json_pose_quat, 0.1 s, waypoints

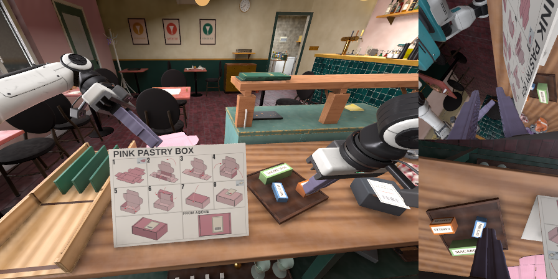R 419 -308 205, 38 -2 -93, 4 100 0, 0. L 514 95 320, -39 -69 -61, 86 -4 -50, 30. Base. Head -6 31. Camera 157 -10 533, 85 -9 -52, -11 -99 0
{"right": {"position": [0.419, -0.308, 0.205], "rotation": [0.193, 0.019, 0.981, -0.005], "gripper": 0.000}, "left": {"position": [0.514, 0.095, 0.320], "rotation": [0.081, 0.576, 0.690, -0.432], "gripper": 0.030}, "base": [0.000, 0.000, 0.000], "head": [-0.106, 0.544]}

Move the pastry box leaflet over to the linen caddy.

{"right": {"position": [0.420, -0.307, 0.204], "rotation": [0.191, 0.019, 0.981, -0.005]}, "left": {"position": [0.516, 0.095, 0.318], "rotation": [0.082, 0.580, 0.688, -0.428]}, "base": [0.040, 0.000, 0.000], "head": [-0.106, 0.545]}
